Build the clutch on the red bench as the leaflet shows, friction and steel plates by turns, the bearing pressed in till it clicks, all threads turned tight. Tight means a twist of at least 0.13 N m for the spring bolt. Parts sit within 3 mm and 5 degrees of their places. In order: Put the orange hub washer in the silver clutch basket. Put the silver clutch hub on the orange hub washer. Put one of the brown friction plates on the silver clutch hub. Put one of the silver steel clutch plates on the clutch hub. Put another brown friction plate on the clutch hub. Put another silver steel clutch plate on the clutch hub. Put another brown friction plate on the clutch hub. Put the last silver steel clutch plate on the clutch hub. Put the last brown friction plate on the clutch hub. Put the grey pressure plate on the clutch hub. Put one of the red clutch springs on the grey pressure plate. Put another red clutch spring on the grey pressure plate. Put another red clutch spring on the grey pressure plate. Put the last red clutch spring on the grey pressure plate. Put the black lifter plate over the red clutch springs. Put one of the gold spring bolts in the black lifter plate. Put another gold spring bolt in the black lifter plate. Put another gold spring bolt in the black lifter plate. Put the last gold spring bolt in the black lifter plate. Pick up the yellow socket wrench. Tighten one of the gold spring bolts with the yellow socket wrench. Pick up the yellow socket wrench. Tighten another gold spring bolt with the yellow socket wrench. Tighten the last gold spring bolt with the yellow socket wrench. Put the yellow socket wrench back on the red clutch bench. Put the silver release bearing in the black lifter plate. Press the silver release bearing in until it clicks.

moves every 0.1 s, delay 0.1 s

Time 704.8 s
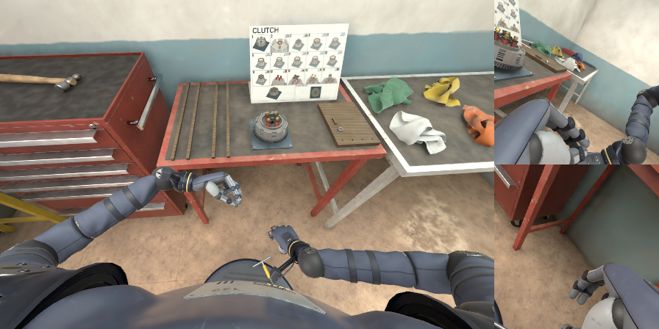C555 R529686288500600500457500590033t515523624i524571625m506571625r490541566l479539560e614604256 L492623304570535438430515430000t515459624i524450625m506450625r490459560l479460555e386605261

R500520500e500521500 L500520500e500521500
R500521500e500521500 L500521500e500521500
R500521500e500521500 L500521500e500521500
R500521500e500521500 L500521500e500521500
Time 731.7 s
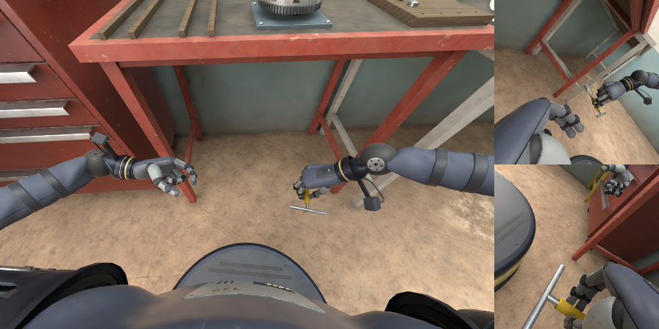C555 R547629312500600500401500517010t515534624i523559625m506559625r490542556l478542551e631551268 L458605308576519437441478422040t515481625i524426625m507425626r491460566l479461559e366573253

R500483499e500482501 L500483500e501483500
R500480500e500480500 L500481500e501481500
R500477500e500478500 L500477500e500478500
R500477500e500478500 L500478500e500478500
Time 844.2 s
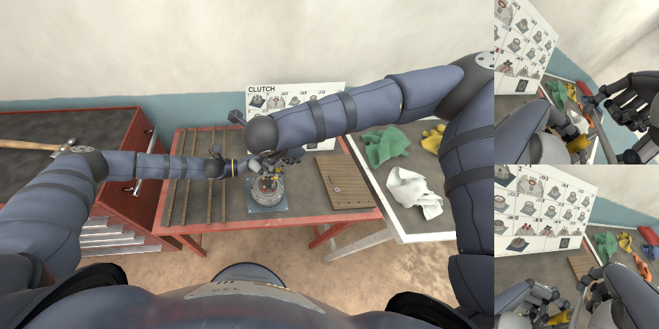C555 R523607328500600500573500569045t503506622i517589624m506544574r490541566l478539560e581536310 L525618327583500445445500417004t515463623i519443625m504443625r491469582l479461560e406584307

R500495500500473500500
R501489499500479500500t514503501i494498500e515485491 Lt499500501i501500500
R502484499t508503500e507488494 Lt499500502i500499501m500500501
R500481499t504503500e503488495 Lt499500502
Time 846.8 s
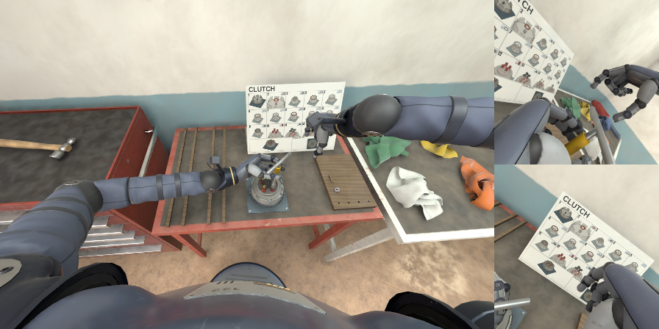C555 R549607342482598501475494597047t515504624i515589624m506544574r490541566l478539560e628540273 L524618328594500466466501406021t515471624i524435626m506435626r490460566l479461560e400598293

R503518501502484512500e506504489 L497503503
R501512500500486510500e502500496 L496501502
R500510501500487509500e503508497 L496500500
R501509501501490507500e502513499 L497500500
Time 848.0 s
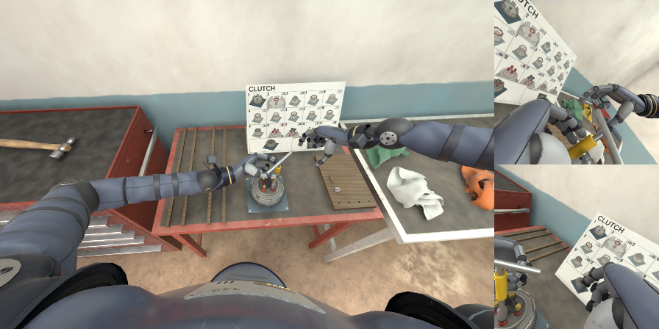C555 R550614342464593495452486586047t515504624i515589624m506544574r490541566l478539560e630544269 L522618329594500466466500406018t515470625i524437626m506437626r490460566l479461560e400597293

Lt500495500i500507499m500506499
Lt500496499i499504499m500502499
Lt501488496i498506498m500505498r500499498l500500498
L500499500t502480493i498508497m500507496r500500497l501500497
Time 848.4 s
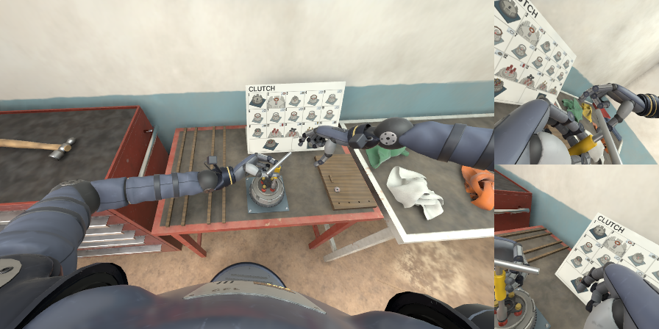C555 R550614342464593495452486586047t515504624i515589624m506544574r490541566l478539560e630544269 L523618329594500466466500406011t515468625i524442626m506441626r490460566l479461560e400597293

L500494500t502479492i498510496m500509496
L499489500i498511496m499510496r500500497l501499497
L496488504500498499500t503480493r500500497
L491492508499495500500r500500497l500500498
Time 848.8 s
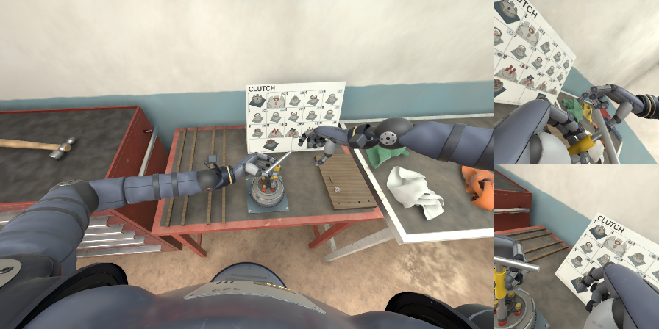C555 R550614342464593495452486586047t515504624i515589624m506544574r490541566l478539560e630544269 L522616329594500466466500406009t514466624i524442625m506441625r490460562l479460556e398597293

L486498511499492500500r500500497l500500498
L482500514499490499500
L483501513499491499500r500499497l500499498
L487501510499493500500
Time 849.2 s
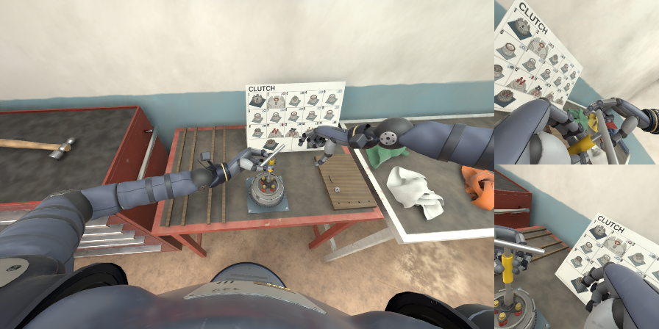C555 R550614342464593495452486586047t515504624i515589624m506544574r490541566l478539560e630544269 L516615334598499478478499402009t514466624i524442625m506442626r490460559l479460554e395602285

L494500505
L498500502r500499499l500499498
R500500500
L500500500
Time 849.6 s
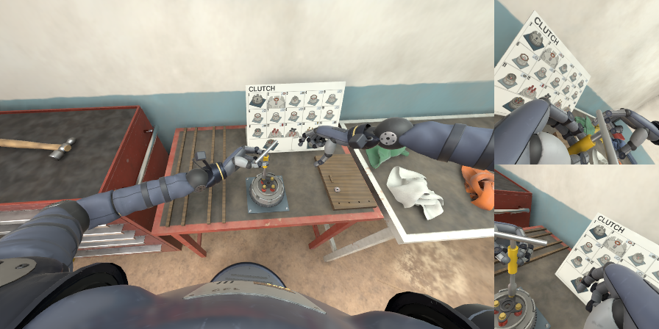C555 R550614342464593495452486586047t515504624i515589624m506544574r490541566l478539560e630544269 L514615337598499482482498402009t514466624i524442625m506442626r490459557l478458551e395603283

Lr500499499
L501499498500498500500
L502498498500496501500
L502498498499495502500
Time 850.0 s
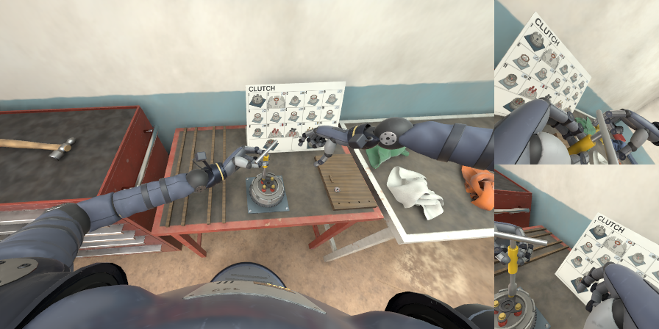C555 R550614342464593495452486586047t515504624i515589624m506544574r490541566l478539560e630544269 L514615336599500485485498401009t514466624i524442625m506442626r490458556l478458551e396606279

L501498498499496501500
L499500499500497501500
hold
hold
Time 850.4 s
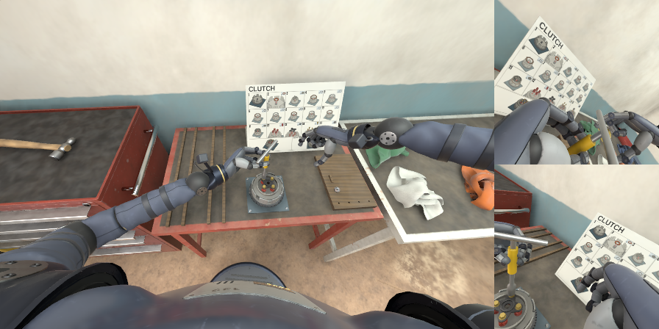C555 R550614342464593495452486586047t515504624i515589624m506544574r490541566l478539560e630544269 L514615336599501489489497401009t514466624i524442625m506442626r490458556l478458551e398612273

hold
hold
L500500500499500499500
hold
L500501500500501500500t504480492m500510495r499499499
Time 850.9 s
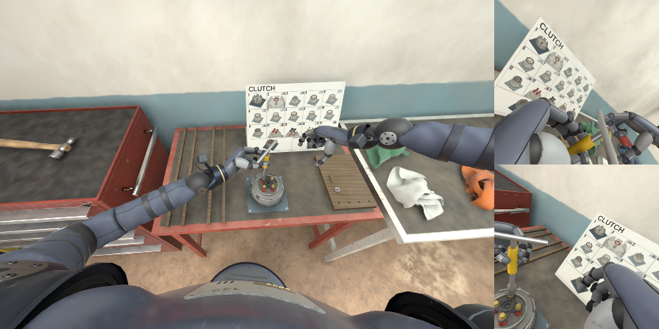C555 R550614342464593495452486586047t515504624i515589624m506544574r490541566l478539560e630544269 L514615336599500489489497401009t514466624i524442625m506442626r490458556l478458551e398612273

L500502500
L500502500500502500500
L502501500500505500500
L501501501500506500500
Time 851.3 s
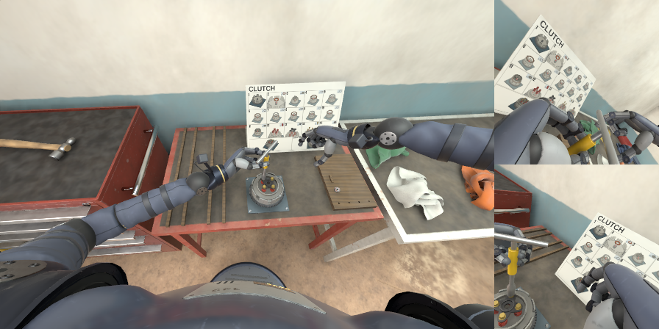C555 R550614342464593495452486586047t515504624i515589624m506544574r490541566l478539560e630544269 L515616336599500487487497401009t515466624i524442626m506442625r489457556l478458551e397607278

L499502502500506500500
L499503501500506500500
L499504501500505501500
L499504500500504501500
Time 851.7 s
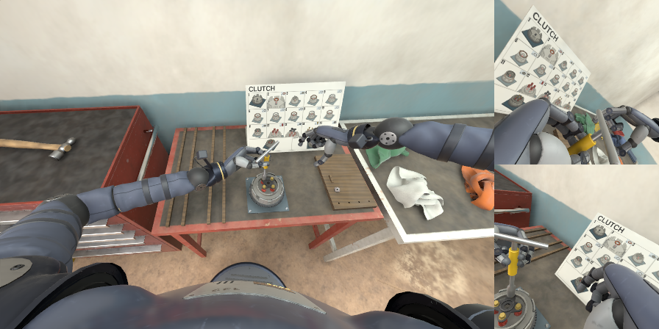C555 R550614342464593495452486586047t515504624i515589624m506544574r490541566l478539560e630544270 L515616337597500477477497403009t516466624i524442626m507442625r489457556l478458551e395597289

hold
hold
hold
L500497500
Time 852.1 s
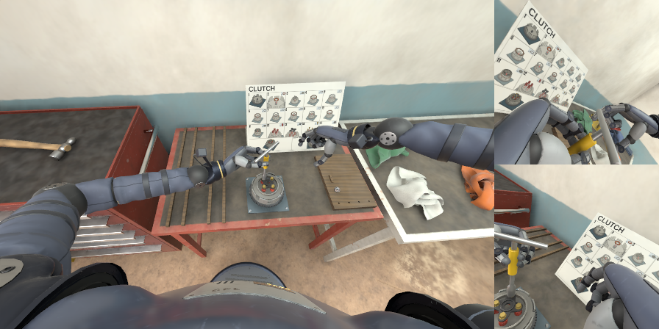C555 R550614342464593495452486586047t515504624i515589624m506544574r490541566l478539560e630544270 L514616337597500476476498403009t516466624i524442626m507442625r489457556l478458551e395596290

L500490500
L500485500
L500483500
L500484499
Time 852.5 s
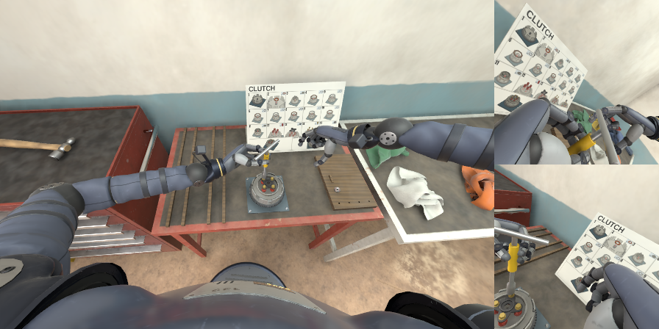C555 R550614342464593495452486586047t515504624i515589624m506544574r490541566l478539560e630544269 L514611336597501476476497403009t516466624i524442626m507442625r489457556l478458551e393594290

L500486499
L500492500
L500497500
hold
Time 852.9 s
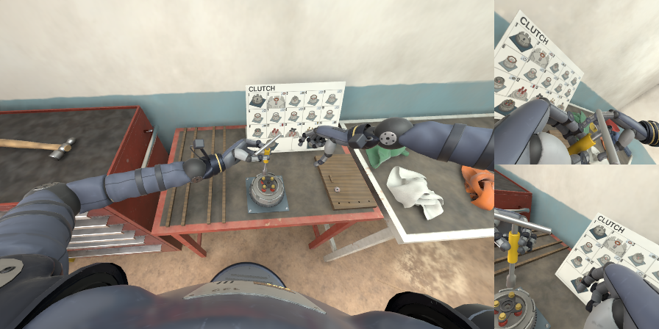C555 R550614342464593495452486586047t515504624i515589624m506544574r490541566l478539560e630544269 L514608337597501476476497403009t516466624i524442626m507442625r489457556l478458551e393594290

hold
L500504499500499500500
L500509499501497500500
L500511499501495500500t502481493
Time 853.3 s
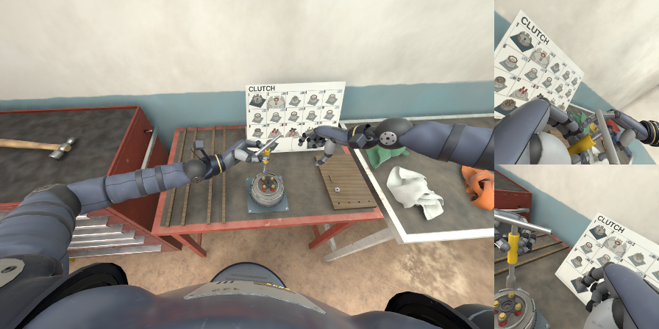C555 R550614342464593495452486586047t515504624i515589624m506544574r490541566l478539560e630544269 L514609336597501477478498403009t516466624i524442626m507442625r489457556l478458551e393597287

L500512499501495500500
L500511499501495500500
L500510499501496500500
L500506499
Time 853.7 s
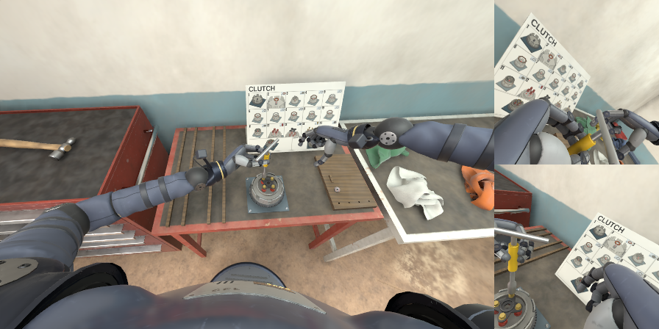C555 R550614342464593495452486586047t515504624i515589624m506544574r490541566l478539560e630544269 L515614336599501484484499401009t515466624i524442626m507442625r489457556l478458551e396606280

L500502500500499500500
hold
hold
L500499499500499500500
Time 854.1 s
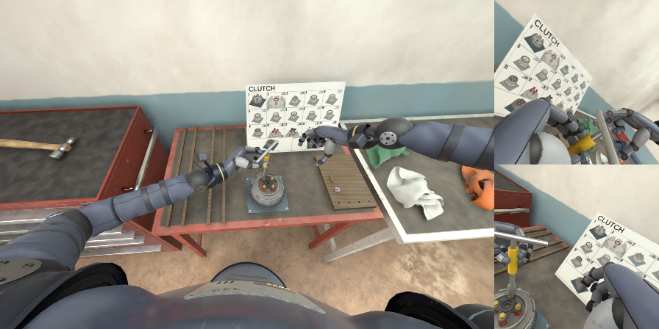C555 R550614342464593495452486586047t515504624i515589624m506544574r490541566l478539560e630544269 L515615336599501485485499401009t515466624i524442626m507442625r489457556l478458551e396607279

L500500499
hold
L500501500
L500502500
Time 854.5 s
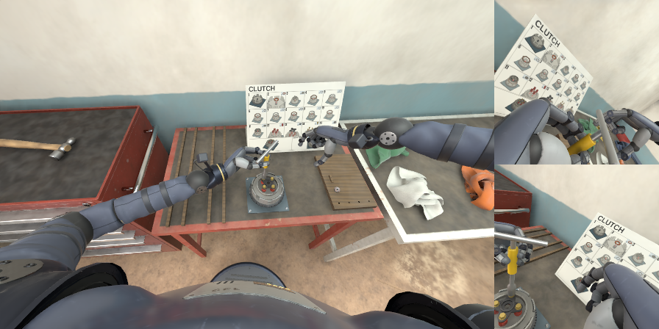C555 R550614342464593495452486586047t515504624i515589624m506544574r490541566l478539560e630544269 L515615336599502486486499401009t515466624i524442626m507442625r489457556l478458551e397608278

L500502500500502500500
L501501500500505500500
L500501501500506500500
L500503501500506501500e497472526
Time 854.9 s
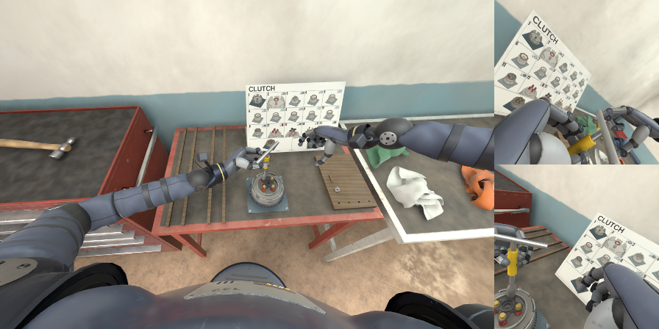C555 R550614342464593495452486586047t515504624i515589624m506544574r490541566l478539560e630544269 L515616336598501480480499402009t515466624i524442626m507442625r489457556l478458551e395601285

L499503501500506501500
L499504501500505501500
L499503501500504500500
hold
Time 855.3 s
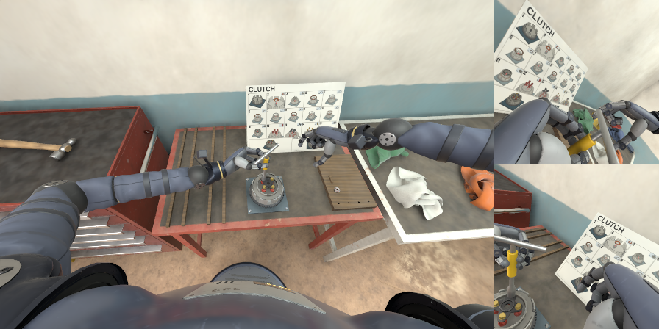C555 R550614342464593495452486586047t515504624i515589624m506544574r490541566l478539560e630545270 L515618336596502473473499404009t515466624i524442626m507442625r489457556l478458551e395593292

hold
hold
hold
R496493498498500497500 Lt501486495i499508497m499508496
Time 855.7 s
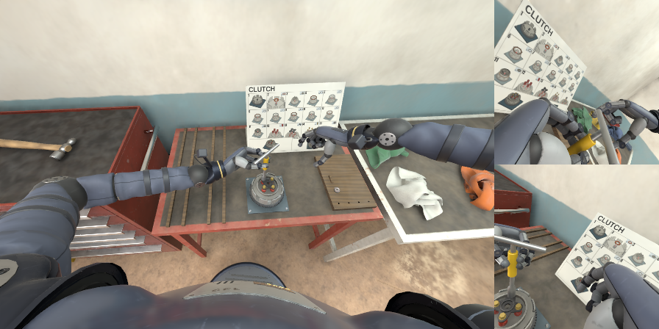C555 R550614342464593495452486586047t515504624i515589624m506544574r490541566l478539560e630545270 L514618336596502473473499404009t515466624i524442626m507442625r489457556l478458551e395593293

R492486495496500493500 Lt500495499i500503499m500503499
R488478493495499489500 Lt500501500i500499500m500499500
R485474491494499486500 Lt500502500i499497500m500498500
R482471490494499484500 Lt500502500i499496500m500496500
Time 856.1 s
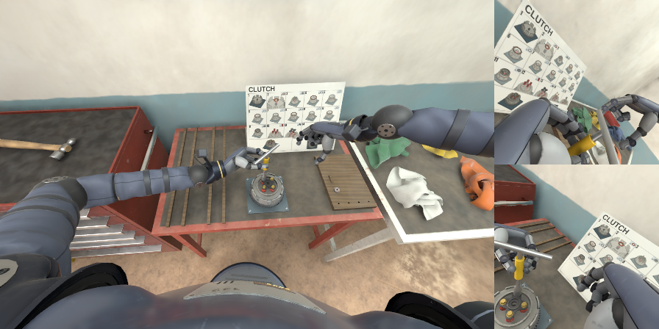C555 R546606339478597488450499586047t515504624i515589624m506544574r490541566l478539560e627536274 L515618336596502473473499404013t515468624i524441626m506440626r489457556l478458551e395593293

R480473487493499484500 L500500500t500503500i500496500m500496500
R475481483494499486500e475468520 L502500499i500495500m500496500r500500501l500500501
R470489479495499488500e471470522 L504501498500500499500t500501500i500497500m500497500r500501504l500501504
R468495476495500490500e469475522 L506501497500500498500r501503505l500501503
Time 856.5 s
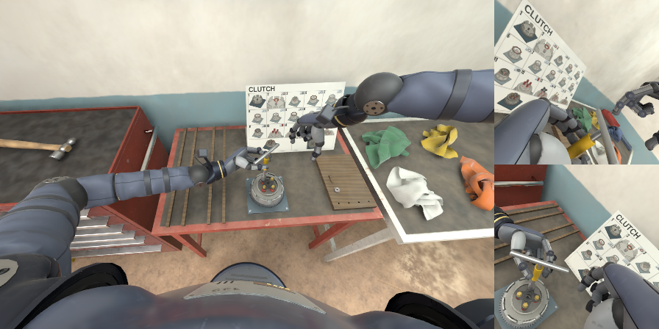C555 R536598332499598480450517585047t515504624i515589624m506544574r490541566l478539560e616522282 L515618336596501473473499404020t515471624i524435626m506436625r489458557l478459552e396594293

R467498475496500492500e467480522 L505501497r500502506l501502505
R467500475496499492500e466481521 Lt500501500r500500504l501500503
R468500477496499493500e464482520 L501499500r500500504l500499503
R473500481497500494500 Ll500500502
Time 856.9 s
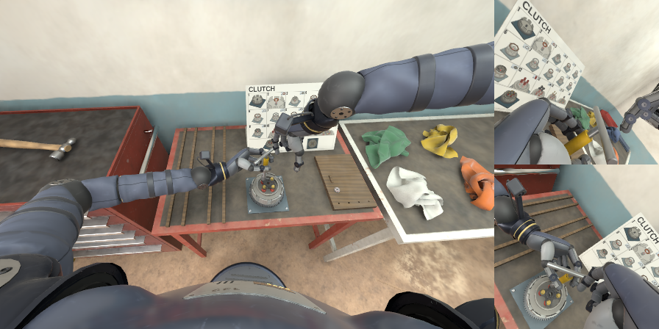C555 R523597321510596474453527584047t515504624i515589624m506544574r490541566l478539560e602514291 L517618335596500473473500404021t515471624i524435626m507435626r490459564l478460557e396595292

R481500486498500495500 Lr500500502
R490500492
Lr500500501l501500501
hold
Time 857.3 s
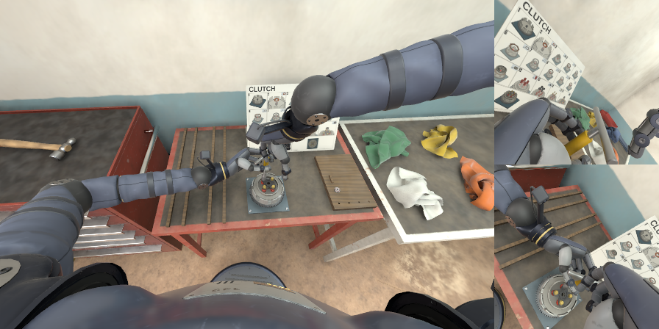C555 R518597317515595473454531583047t515504624i515589624m506544574r490541566l478539560e595511294 L517618335596500473473500404021t515471624i524435626m507435626r490460565l478460558e397595293

Ll501501501
hold
hold
Lt501491501i497508500m497508500r500504503
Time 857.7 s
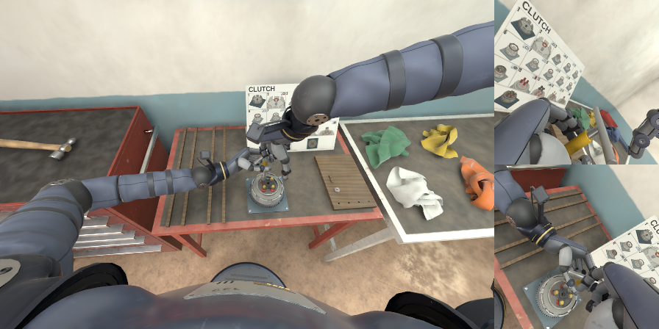C555 R518597317515595473454531583047t515504624i515589624m506544574r490541566l478539560e595511294 L517618335596500473473500404021t515471624i523435626m506435626r490460566l479461559e397595293

hold
Lt501492500r500504504
Lr500503505
Lr501503505
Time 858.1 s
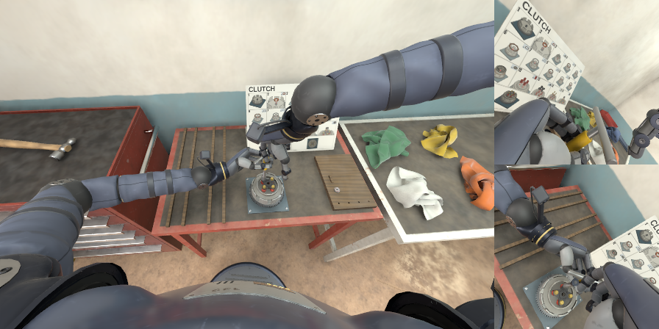C555 R518597317515595473454531583047t515504624i515589624m506544574r490541566l478539560e595511294 L517618335596500473473499404004t516462625i521443626m504443626r490465571l479461559e397595293

Lr501503505
Lr501502505
Lr500502506
Lr500502506
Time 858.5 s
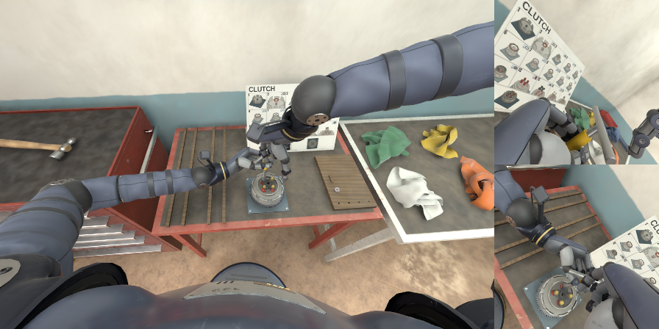C555 R518597317515595473454531583047t515504624i515589624m506544574r490541566l478539560e595511294 L517618335596500473473500404004t516462624i521443626m504443626r491469578l479461559e397595293

hold
hold
R500504500
R500508500
R500511500
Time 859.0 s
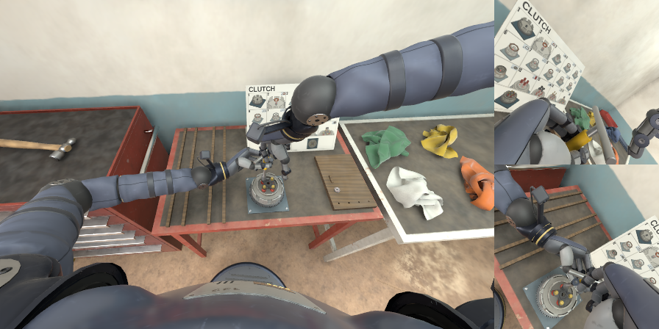C555 R518598318515595473454531583047t515504624i515589624m506544574r490541566l478539560e595512295 L517618335596500473473500404004t516462624i521443626m504443626r491470583l479461559e397595293

R499510500
R496507500
R491504503500499500500
R484502514500493500500
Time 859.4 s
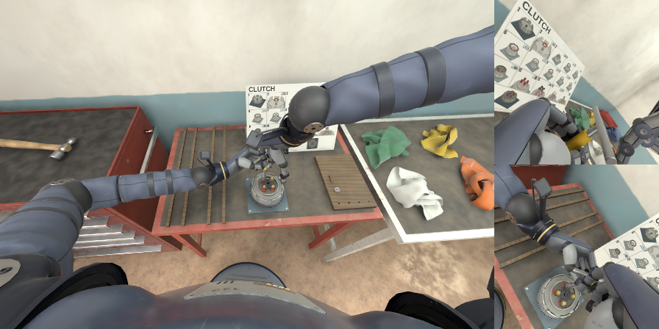C555 R516602318515595473454531583047t515504624i515589624m506544574r490541566l478539560e593514297 L517618335596500473473500404004t516462624i521443626m504443626r491470583l479461559e397595293

R480501526500487500500
R488501536500485500500
R501501540500484500500e500516508 Lr500499500
R517500537500484501500e513516501 Li501500500
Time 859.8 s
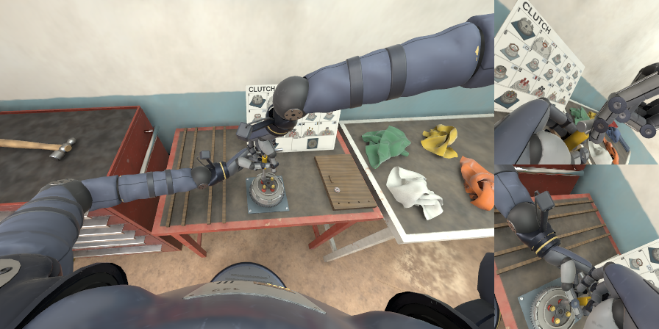C555 R512603330520595475440532573047t515504624i515589624m506544574r490541566l478539560e589520302 L517618335596500473473499404004t516462624i521443626m504443626r491470582l479461559e397595292

R530500529501484501500e522517496 Li501501499
R539500515501484500500e530515489 Li501502499
R541500502501484500500i500501501e533512484 Li500503499
R535500487500484500500e532507481
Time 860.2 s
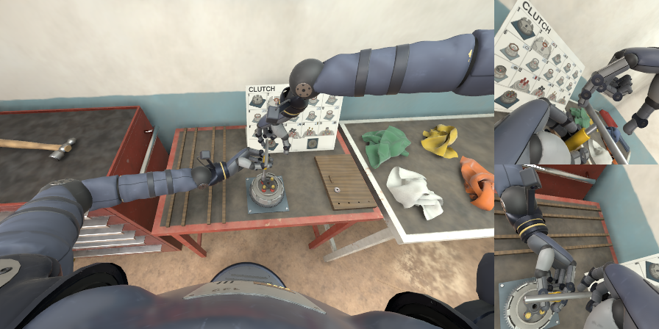C555 R524603340524595481424531557047t515504624i515590624m506544574r490541566l478539560e600526298 L517618335596500473473499404004t516462625i522443625m504443626r491469582l479461559e396595292

R526500475500484500500 Li499502500
R511500468500484500500i501498500 Lt499500500i498501500
R496500468500484500500 Lt499499500i498500501
R481500474500484499500 L499500500t499498499i499499500
